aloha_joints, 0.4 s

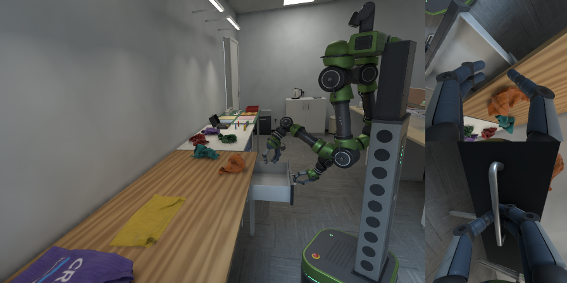R joints -46 -23 90 -11 -40 22, 365 8 682, 79 48 -38, 32 19 93, 0, tips 0 -4 144, 12 4 145, -12 3 146. L joints -2 -17 135 -39 -92 -113, 395 283 901, 20 1 -98, 31 95 8, 38, tips 0 28 145, 12 -27 147, -12 -27 147. Torso joints 619. Base. Camera -323 1438 1411, 69 -67 -27, -70 -71 -6
[-0.036, -0.299, 2.349, -0.684, -1.600, -1.976, 0.30, 0.000, 0.028, 0.145, 0.012, -0.027, 0.147, -0.012, -0.027, 0.147, -0.809, -0.405, 1.569, -0.194, -0.697, 0.384, 0.00, 0.000, -0.004, 0.144, 0.012, 0.004, 0.145, -0.012, 0.003, 0.146, 0.619, 0.000, 0.000, 0.000]

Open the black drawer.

[-0.038, -0.301, 2.350, -0.685, -1.600, -1.975, 0.31, 0.000, 0.028, 0.145, 0.012, -0.028, 0.146, -0.012, -0.027, 0.147, -0.828, -0.449, 1.601, -0.208, -0.690, 0.414, 0.00, 0.000, 0.015, 0.133, 0.012, -0.009, 0.137, -0.012, -0.013, 0.137, 0.619, 0.000, 0.000, 0.000]
